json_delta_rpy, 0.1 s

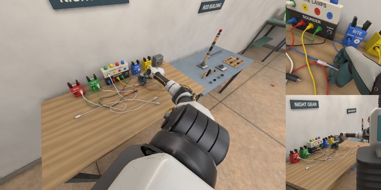R 478 -580 0, 20 35 -92, 94 -35 7, 11, tips 17 29 107, 17 66 107, 6 44 74, -10 40 66, -21 39 60. Base. Head -51 49. Camera 49 -68 627, 40 -51 -76, -78 -62 1

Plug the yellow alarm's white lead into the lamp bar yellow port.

{"arm": {"position": {"x": 0.6, "y": 7.7, "z": 0.1}}}
